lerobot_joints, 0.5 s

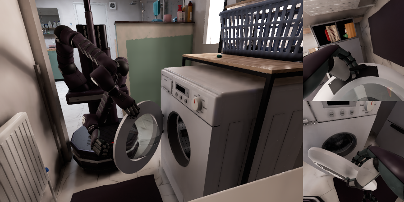R joints -27 55 5 79 12 34 -13, 571 179 687, -43 21 -88, 72 67 -18, 42, tips 15 11 140, 21 69 141, 4 69 141, -12 69 136, -27 70 120. L joints -6 82 7 106 -147 86 86, 613 48 482, 45 76 -47, -86 51 1, 7, tips 14 -35 140, 21 -58 140, 4 -55 139, -12 -50 134, -28 -57 120. Torso joints 301. Camera 1359 79 1051, -90 25 -36, 27 96 -2
{"right_j1.pos": -27.1, "right_j2.pos": 54.9, "right_j3.pos": 4.5, "right_j4.pos": 79.4, "right_j5.pos": 12.2, "right_j6.pos": 34.2, "right_j7.pos": -13.2, "right_grip.pos": 37, "right_thumb_x.pos": 15.5, "right_thumb_y.pos": 11.4, "right_thumb_z.pos": 139.7, "right_index_x.pos": 21.0, "right_index_y.pos": 69.0, "right_index_z.pos": 141.0, "right_middle_x.pos": 4.1, "right_middle_y.pos": 68.7, "right_middle_z.pos": 141.0, "right_ring_x.pos": -12.4, "right_ring_y.pos": 68.5, "right_ring_z.pos": 136.0, "right_little_x.pos": -27.3, "right_little_y.pos": 69.8, "right_little_z.pos": 120.4, "left_j1.pos": -6.3, "left_j2.pos": 82.4, "left_j3.pos": 7.3, "left_j4.pos": 105.5, "left_j5.pos": -146.8, "left_j6.pos": 85.7, "left_j7.pos": 86.2, "left_grip.pos": 6, "left_thumb_x.pos": 14.5, "left_thumb_y.pos": -34.8, "left_thumb_z.pos": 139.8, "left_index_x.pos": 20.8, "left_index_y.pos": -57.8, "left_index_z.pos": 140.2, "left_middle_x.pos": 3.9, "left_middle_y.pos": -54.9, "left_middle_z.pos": 139.4, "left_ring_x.pos": -12.1, "left_ring_y.pos": -50.2, "left_ring_z.pos": 134.0, "left_little_x.pos": -27.7, "left_little_y.pos": -57.3, "left_little_z.pos": 120.1, "t1.pos": 301.0}

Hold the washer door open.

{"right_j1.pos": -27.2, "right_j2.pos": 54.9, "right_j3.pos": 4.4, "right_j4.pos": 79.2, "right_j5.pos": 12.1, "right_j6.pos": 34.8, "right_j7.pos": -12.9, "right_grip.pos": 21, "right_thumb_x.pos": 15.3, "right_thumb_y.pos": 25.9, "right_thumb_z.pos": 137.8, "right_index_x.pos": 21.0, "right_index_y.pos": 63.9, "right_index_z.pos": 139.1, "right_middle_x.pos": 4.1, "right_middle_y.pos": 64.4, "right_middle_z.pos": 139.1, "right_ring_x.pos": -12.6, "right_ring_y.pos": 64.2, "right_ring_z.pos": 135.6, "right_little_x.pos": -27.3, "right_little_y.pos": 67.0, "right_little_z.pos": 120.5, "left_j1.pos": -6.4, "left_j2.pos": 82.4, "left_j3.pos": 7.5, "left_j4.pos": 105.2, "left_j5.pos": -146.7, "left_j6.pos": 85.6, "left_j7.pos": 86.1, "left_grip.pos": 30, "left_thumb_x.pos": 15.2, "left_thumb_y.pos": -16.2, "left_thumb_z.pos": 139.1, "left_index_x.pos": 20.7, "left_index_y.pos": -64.4, "left_index_z.pos": 140.2, "left_middle_x.pos": 3.9, "left_middle_y.pos": -68.6, "left_middle_z.pos": 140.0, "left_ring_x.pos": -11.9, "left_ring_y.pos": -62.1, "left_ring_z.pos": 135.2, "left_little_x.pos": -27.7, "left_little_y.pos": -66.6, "left_little_z.pos": 120.1, "t1.pos": 301.1}
